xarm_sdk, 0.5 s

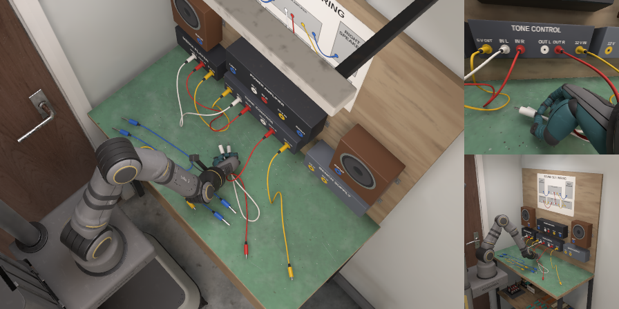R 512 -17 27, 32 60 -73, 89 -46 1, 0, tips 14 28 91, 16 42 92, 6 37 53. Base. Camera 86 -510 1593, 26 28 -92, 73 -68 0
arm.set_servo_cartesian([512.1, -16.7, 27.0, 179.5, -42.9, 62.8])
arm.set_gripper_position(0)
arm.move_thumb(14.2, 27.8, 90.8)
arm.move_index(16.1, 41.6, 92.0)
arm.move_middle(5.7, 36.7, 53.4)
base.move(0.0, 0.0, 0.0)

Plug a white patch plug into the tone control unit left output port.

arm.set_servo_cartesian([506.7, -17.4, 51.6, 179.9, -43.0, 62.8])
arm.move_thumb(15.2, 37.8, 85.8)
arm.move_index(18.1, 32.5, 85.6)
arm.move_middle(5.7, 37.7, 52.6)
